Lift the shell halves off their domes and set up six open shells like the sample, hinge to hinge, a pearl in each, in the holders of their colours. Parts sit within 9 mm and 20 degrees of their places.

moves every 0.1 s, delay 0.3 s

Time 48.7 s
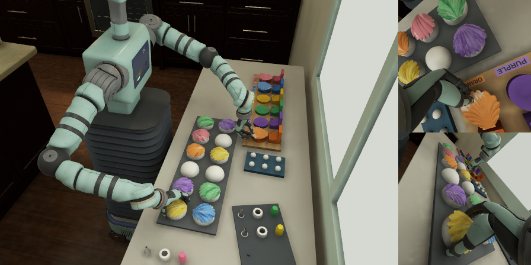C542 R474733410510599505580490559072t513494604i518579605m503579605e385673411 L552729504569572507571431514004t512470605i518455606m503453605e507668564

Rm501498500 L488495500t501511499i500487499m500488500
R500497501 L491494501m500494500
R500494502 L495493501
R500487503501500500500 L497485501499499501500e503490503
R502480506502501501500 L496477502497498502500e506486507
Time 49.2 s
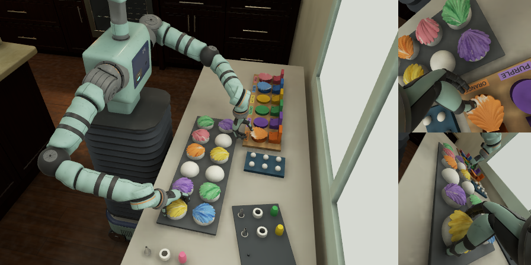C542 R474733410510599505580490559071t513496604i518579605m504581605e385673411 L548727504569572507571431514030t513482604i518440605m503438605e508668567

R508474519507502503500 L490469504491495506500
R514470534514504504500 L486464508485490511500
R519474543518505505500 L484468510480487515500
R522480548520506506500 L483475511477486517500
R523485550521506506500 L484480511477486518500
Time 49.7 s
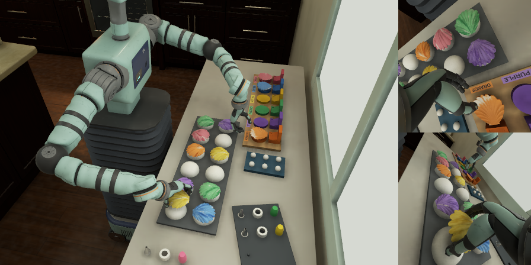C542 R476725414507599510581488557071t513496604i518579605m504581605e386668409 L545718504565576505573435521034t513484604i518438605m503438605e511663572

R522488550521506506500 L484483511476486518500
R522490551522506506500 L483485510476485518500
R523492552522506507500 L483487511476485518500
R523493552522506507500e527524505 L483489511475485518500
R523494552522507506500e526525507 L484491511475485518500
